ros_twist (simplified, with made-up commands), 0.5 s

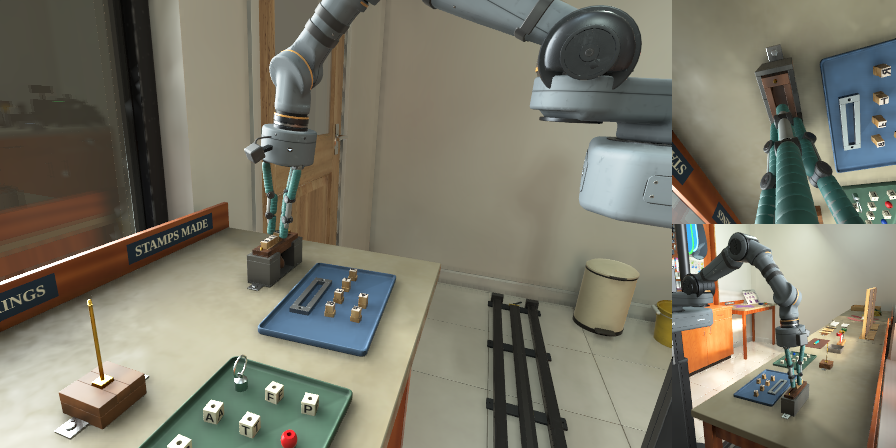R 649 151 93, 12 2 -99, -75 -66 -10, 16. Base. Camera 166 732 342, 49 -82 -30, -85 -53 4

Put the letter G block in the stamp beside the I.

twist: {linear: {x: 0.008, y: 0.004, z: -0.011}, angular: {x: -0.04, y: 0.21, z: 0.00}}
gripper: {position: 0.010}
cmd_vel: {linear: {x: 0.000, y: 0.000}, angular: {z: 0.000}}
